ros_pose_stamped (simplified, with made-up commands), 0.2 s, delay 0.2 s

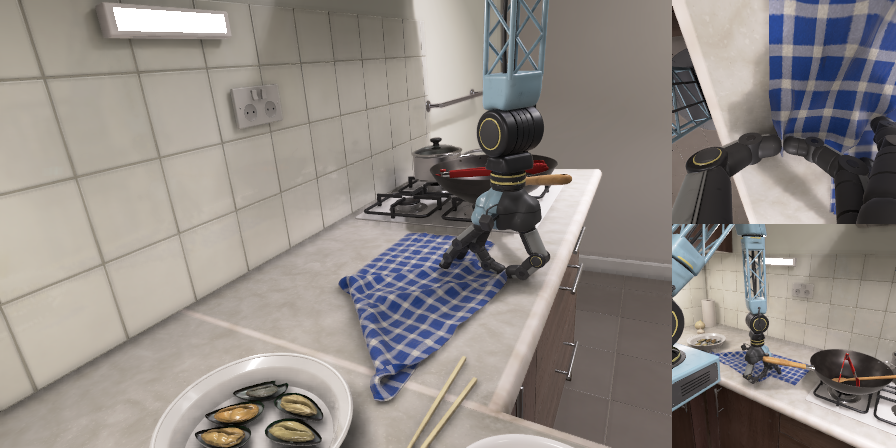R 467 -47 1, 3 -1 -100, 97 -23 3, 0, tips 0 -14 158, 30 114 165, 0 9 160, -30 113 166. Camera 310 746 390, 53 -79 -31, -84 -52 -12
pose: {position: {x: 0.4666, y: -0.0467, z: 0.0007}, orientation: {x: 0.783, y: 0.622, z: 0.008, w: 0.014}}
gripper: {position: 0.0002}
thumb: {thumb_x: 0.0000, thumb_y: -0.0145, thumb_z: 0.1583}
index: {index_x: 0.0303, index_y: 0.1140, index_z: 0.1647}
middle: {middle_x: 0.0000, middle_y: 0.0090, middle_z: 0.1601}
ring: {ring_x: -0.0303, ring_y: 0.1135, ring_z: 0.1656}

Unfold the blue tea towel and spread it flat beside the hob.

pose: {position: {x: 0.4883, y: -0.0277, z: 0.0375}, orientation: {x: 0.779, y: 0.627, z: 0.005, w: 0.006}}
gripper: {position: 0.0000}
thumb: {thumb_x: 0.0000, thumb_y: -0.0065, thumb_z: 0.1541}
index: {index_x: 0.0303, index_y: 0.1015, index_z: 0.1722}
middle: {middle_x: 0.0000, middle_y: -0.0036, middle_z: 0.1536}
ring: {ring_x: -0.0303, ring_y: 0.0999, ring_z: 0.1741}
